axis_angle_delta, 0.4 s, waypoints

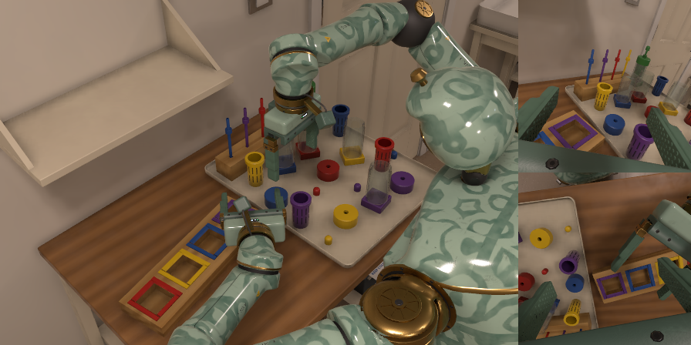R 418 22 322, 0 0 -100, 2 100 0, 110. L 486 73 217, 67 -73 -14, -74 -68 0, 95. Base. Camera -66 707 1017, 48 -58 -66, -79 -61 -4

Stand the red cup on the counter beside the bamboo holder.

right position: 4.5 -7.7 -2.8; rotation: 0.02 0.01 -1.00 8.2
left position: -4.1 -1.7 -6.9; rotation: -0.09 -0.03 -1.00 5.0; gripper: 7.8
